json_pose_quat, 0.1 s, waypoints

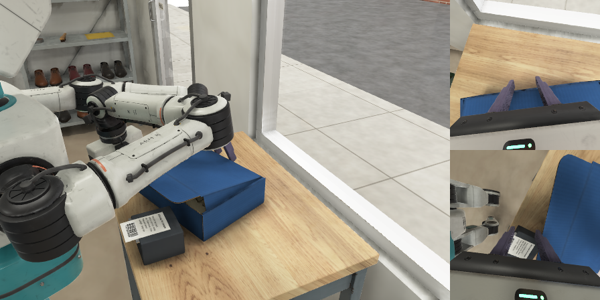R 335 58 939, 9 0 -100, 100 -1 9, 56. L 711 69 890, 42 -1 -91, -2 -100 0, 58. Base. Camera -54 -691 1513, 62 61 -49, 70 -71 0
{"right": {"position": [0.335, 0.058, 0.939], "rotation": [0.031, 0.711, 0.701, 0.032], "gripper": 0.056}, "left": {"position": [0.711, 0.069, 0.890], "rotation": [0.004, 0.976, -0.008, 0.216], "gripper": 0.058}, "base": [0.000, 0.000, 0.000]}

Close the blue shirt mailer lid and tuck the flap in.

{"right": {"position": [0.359, 0.057, 0.929]}, "left": {"position": [0.712, 0.070, 0.891], "gripper": 0.059}, "base": [-0.001, 0.000, -0.001]}
